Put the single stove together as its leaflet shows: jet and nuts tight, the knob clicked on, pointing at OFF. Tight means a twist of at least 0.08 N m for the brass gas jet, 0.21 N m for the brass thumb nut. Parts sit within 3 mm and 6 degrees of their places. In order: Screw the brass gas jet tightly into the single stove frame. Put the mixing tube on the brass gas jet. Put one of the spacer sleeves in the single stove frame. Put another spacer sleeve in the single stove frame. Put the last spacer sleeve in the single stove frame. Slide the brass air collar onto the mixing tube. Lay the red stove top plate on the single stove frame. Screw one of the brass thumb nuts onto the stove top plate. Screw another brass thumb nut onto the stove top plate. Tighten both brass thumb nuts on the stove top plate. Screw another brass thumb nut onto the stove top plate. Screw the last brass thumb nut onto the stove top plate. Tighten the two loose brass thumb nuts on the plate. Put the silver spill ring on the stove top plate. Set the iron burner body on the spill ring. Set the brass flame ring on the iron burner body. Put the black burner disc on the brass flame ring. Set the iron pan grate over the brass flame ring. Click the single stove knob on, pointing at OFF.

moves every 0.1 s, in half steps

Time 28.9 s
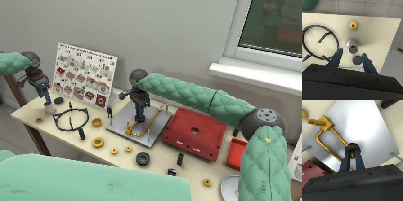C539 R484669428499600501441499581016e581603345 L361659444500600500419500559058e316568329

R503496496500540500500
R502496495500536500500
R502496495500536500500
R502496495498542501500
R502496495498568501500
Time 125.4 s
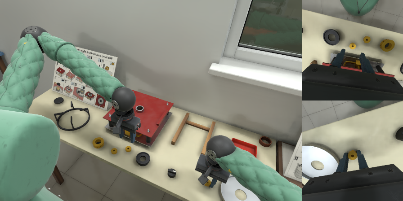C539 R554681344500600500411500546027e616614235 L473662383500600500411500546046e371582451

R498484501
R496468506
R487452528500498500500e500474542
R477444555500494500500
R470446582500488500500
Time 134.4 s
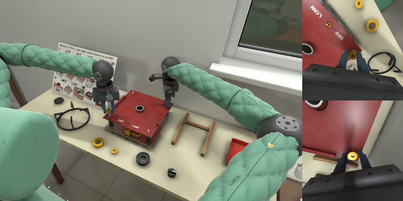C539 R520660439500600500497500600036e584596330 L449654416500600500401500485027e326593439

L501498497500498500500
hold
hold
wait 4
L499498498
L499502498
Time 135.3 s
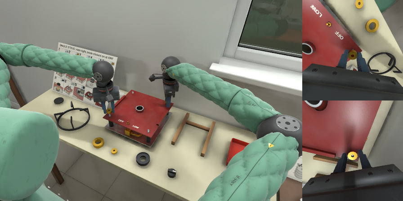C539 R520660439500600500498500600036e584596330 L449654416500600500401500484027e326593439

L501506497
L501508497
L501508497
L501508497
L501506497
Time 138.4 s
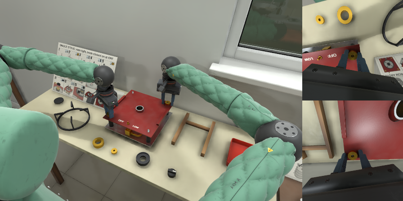C539 R520660439500600500402500518036e584601330 L449660417499600500443499582026e327597440

R499496498500396500500 L502496495499608498500e503504501
R501496497501408502482 L502498495500610500500
R500496496501482502500 L502496495500610500500
R500498496500562500500 L504496494497610499500e504506503
R498498496499602498500 L504496494497608499500
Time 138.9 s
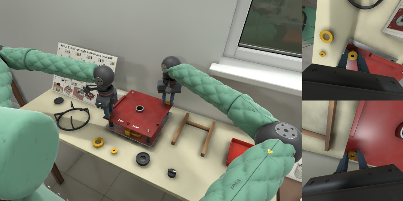C539 R520659439500600500400500502027e585603330 L449660417499600500538500592026e327598441

R498498496500610500500e491490509 L504496494499610498500
R499498498500610500500 L504496494499612498500
R498498496500608500500 L503496492499610498500e505506502
R500498496500610500500 L503496492497610499500
R500498496500608500500 L503496492497608499500
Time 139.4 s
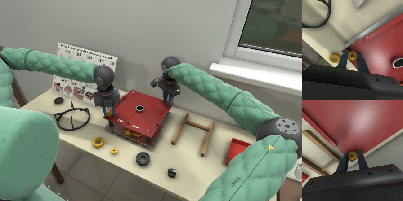C539 R520659439500600500449500586027e584598330 L449660417499600501599501517026e327599441

R500498496500610500500 L501496493497610499500e505510502
R499498498500608500500 L501496493497610499500
R499498498500608500500 L501496493498610501500e502504504
R501498497500608500500e489488510 L501498493500608500500
R500498496500608500500 L501498493498608501500
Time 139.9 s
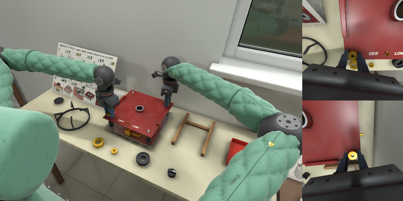C539 R520659439500600500546500589027e583594330 L449660417500600501567501426026e327600441

R500498496500610500500 L501498493497610499500e503504501
R500498496500606500500 L499496494497608499500
R499498498500592500510 L499496494498600501510
R499498498500518500509 L498496496498550501500
R501498497500440500500e496516511 L498496496500494500500
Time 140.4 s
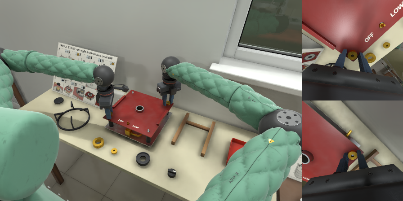C539 R520660439500600500586500552027e583591329 L449660417500600500503500400036e326602441

R501498497500400500500 L499496498500442500500
R500498496500392500500 L499498498500408500500e507498501
R500498496500390500500 L499498498500392500500
R499496498500392500500 L501496497500392500500e505498502
R499496498500392500500 L501496497500392500500
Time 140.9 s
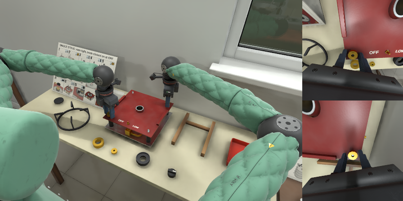C539 R520660439500600500503500600036e584596330 L449660417500600500579500438036e326601441

R499496498500394500500 L501498497500392500500e505494502
R501498497500392500500 L501498497500390500500
R501496497500392500500 L501496497500392500500
R501498497500390500500e495518509 L498496496500390500500e504496500
R501498497500392500500 L499496498501390502500
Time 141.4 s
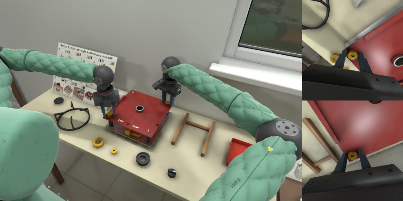C539 R520660439500600500418500557036e584600330 L449660417500600500594500533036e326600441

R498496496500392500500 L501496497501390502500
R501496497500392500500 L501498497500390500500e505498502
R499496498502390499500 L499498498500390500500
R499498498500404500482 L498496496500388500500
R501498497500482500500 L500496496500392500500e505496502
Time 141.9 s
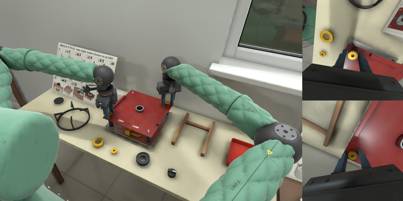C539 R520660439500600500404500472034e585604330 L449660417500600500520500598036e326599440

R501498497500562500500 L501498497500392500500
R500496496500602500500e493490508 L501496497500392500500e507494501
R500496496500610500500 L499496498500390500500
R498496496500608500500 L499496498500392500500
R498496496500608500500 L501498497500392500500e505496502
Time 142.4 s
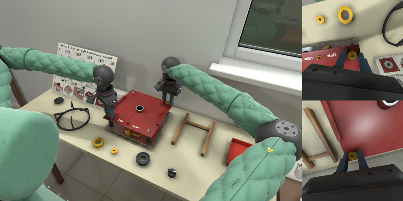C539 R520660439500600500420500559027e584601330 L449660417500600500428500569036e326598440

R498496496500608500500 L501498497500392500500
R500496496500608500500 L500496496500392500500
R500496496500608500500e491488509 L498496496500392500500e504496500
R498496496500608500500 L501496497500390500500
R498496496500608500500 L501496497501390502500
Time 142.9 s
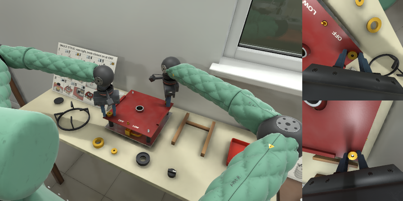C539 R520660439500600500507500600027e584596330 L449660417500600499403500475036e326596440

R498496496500606500500 L499498498501392502500e504494503
R498496496500608500500 L499496498502390499500
R498496496500608500500e489488510 L501496497502406499482
R499496498500606500500 L501498497500484500500
R499496498500602500500 L501498497500556500500e506502504
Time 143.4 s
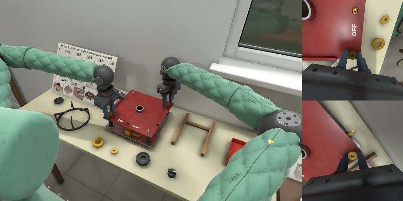C539 R520660439500600500587500549027e583592330 L449660417500600500432500427027e326595440

R499496498500564500500 L498498496500558500500
L498498496500526500500
R499494498501504502500
hold
hold
hold
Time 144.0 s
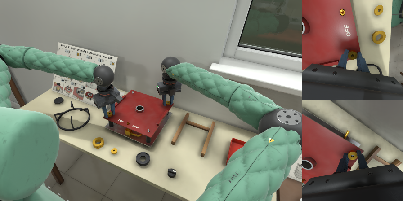C539 R520660439500600500595500531026e582590330 L449660417500600500419500442027e326595440

R499494498500454500510 L498498496500546500500
R499494498500410500509e498522510 L498498496500592500500e508508503
R501496497501392502500 L498498496500610500500
R500498496500392500500 L498498496500612500500e508506503
R501498497500390500500 L498498496500614500500
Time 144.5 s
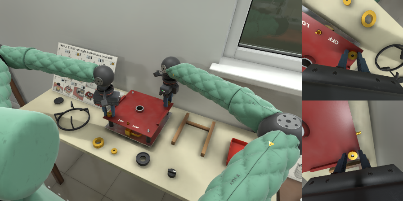C539 R520660439500600500542500591035e583594330 L449660417500600500402500522027e326596440

R499496498500392500500 L498498496500612500500e505502502
R501498497500394500500 L498498496500610500500
R500496496500392500500e496522511 L498498496500612500500
R500496496500392500500 L498498496501612502500
R499496498500394500500 L498498496501610502500e507508506
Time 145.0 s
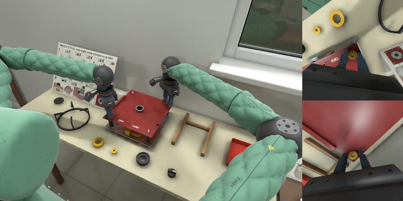C539 R520660439500600500446500584035e584598330 L449660417500600500469500595027e326598440

R499498498500392500500 L498498496501612502500
R499498498500392500500 L498498496501612502500e504504505
R501498497500392500500 L498498496501612502500
R501496497500392500500 L498498496501612502500e504504505
R499496498500392500500 L498498496500610500500
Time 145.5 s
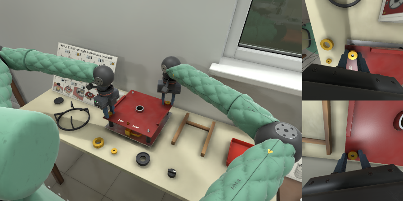C539 R520660439500600500400500500035e585603330 L449660417500600500565500576027e326599440

R498498496500408500482e493510510 L498496496500610500500
R500498496500480500500 L498496496500614500500e508506503
R501496497502562499500 L498496496500610500500
R499496498500600500500 L500496496500610500500e506504504
R499496498500608500500 L498496496500612500500
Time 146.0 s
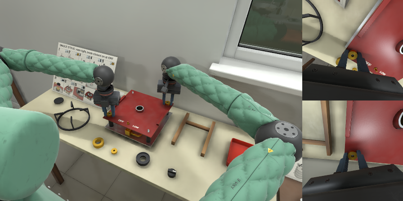C539 R520660439500600500403500522026e584602330 L449660417500600500598500482027e326600441

R499496498500610500500 L498496496500614500500
R501496497500610500500 L498496496500612500500e505502502
R501496497500608500500 L498496496500612500500
R501496497500608500500 L500496496500612500500
R501496497500608500500e493488508 L498496496500612500500e505508502
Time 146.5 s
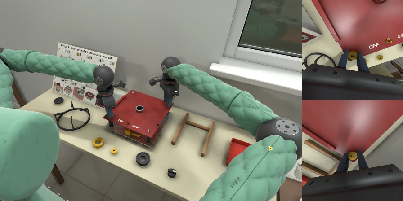C539 R520660439500600500458500591026e584599330 L449660417500600500544500410027e326601441

R501496497500608500500 L498496496500598500510
R501496497500608500500 L498496496500520500509
R501496497500608500500 L498496496500436500500e507498501
R501496497499610498500 L498496496500394500500
R501496497499610498500 L498496496500386500500
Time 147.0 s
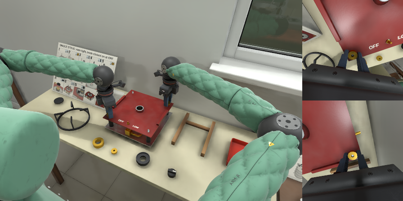C539 R520660439500600500562500579026e583594330 L449660417501600500555500416027e326601441

R501496497500606500500e489486510 L498496496501388502500e506496504
R500496496500594500510 L498496496501384502500
R500496496500518500500 L501496497500388500500e505496502
R498496496500440500500 L501498497500388500500
R501496497500400500500 L501496497500388500500e505496502
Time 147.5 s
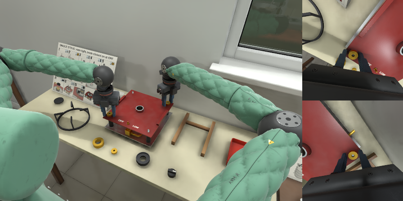C539 R520660439500600500581500559036e583592330 L449660417500600500600500496036e326600441

R501498497500392500500 L501498497500388500500
R501496497500392500500 L501498497500388500500e505496502
R499498498500390500500 L501498497500388500500
R499496498500390500500e496524511 L501496497500388500500
R501496497500392500500 L499496498500390500500
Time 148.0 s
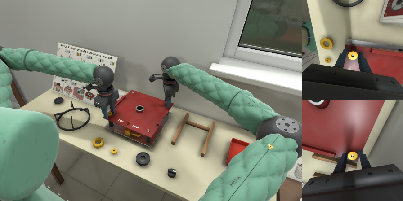C539 R520660439500600500483500599036e584597330 L449660417500600500546500589036e326599441

R501496497500392500500 L499496498500388500500e504494500
R498498496500392500500 L501496497500388500500
R498498496500394500500e495516509 L501496497500390500500
R501498497500392500500 L501498497500388500500
R501496497500394500500 L499496498500390500500e507496501
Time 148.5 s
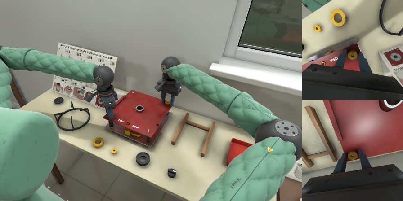C539 R520660439500600500408500538036e584601330 L449660417500600500446500584036e326598440

R501498497500394500500 L500496496500390500500
R499496498501394502500 L500496496500390500500e507494501
R499496498501406502482 L501498497500388500500
R501498497502482499500 L501496497500390500500e505496502
R501498497502560499500 L499498498500388500500
